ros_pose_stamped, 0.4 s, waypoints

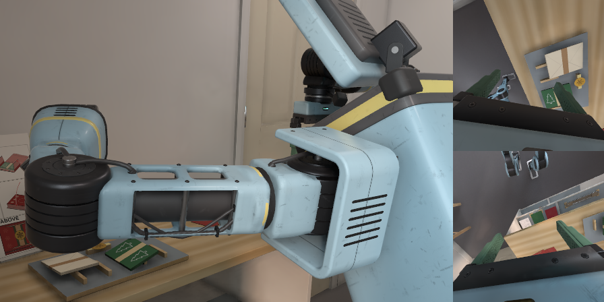R 363 -41 261, 0 0 -100, 0 100 0, 110. L 442 483 132, 0 0 -100, 93 -37 0, 110. Base. Camera -373 710 450, 81 -55 -18, -56 -83 4
right_pose: {position: {x: 0.3625, y: -0.0406, z: 0.2612}, orientation: {x: 0.001, y: 1.000, z: 0.000, w: 0.001}}
right_gripper: {position: 0.1100}
left_pose: {position: {x: 0.4423, y: 0.4830, z: 0.1323}, orientation: {x: -0.829, y: -0.559, z: 0.002, w: 0.001}}
left_gripper: {position: 0.1100}
base: {forward: 0.0000, left: 0.0000, turn_left: 0.000}

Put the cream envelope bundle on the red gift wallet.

right_pose: {position: {x: 0.3632, y: -0.0409, z: 0.2610}, orientation: {x: 0.001, y: 1.000, z: 0.001, w: 0.000}}
left_pose: {position: {x: 0.4430, y: 0.4829, z: 0.1324}, orientation: {x: -0.829, y: -0.559, z: 0.002, w: 0.002}}
base: {forward: 0.1042, left: -0.0341, turn_left: 0.077}
